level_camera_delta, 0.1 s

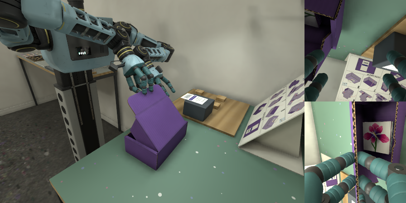R -16 214 504, 52 75 -42, -58 67 47, 0, tips 18 -6 130, 19 7 130, -19 9 130, -19 -5 131. L 72 279 619, 60 68 -41, 40 19 90, 80, tips 18 49 131, 19 -48 131, -19 -48 131, -19 48 131. Base. Camera 416, 1 45 89, 100 -3 0

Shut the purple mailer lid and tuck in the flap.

R500500500500500500501t500512494i500480488m500480489r500520487 L532484512496464536501i500500501m500500500r500500500 B500500500
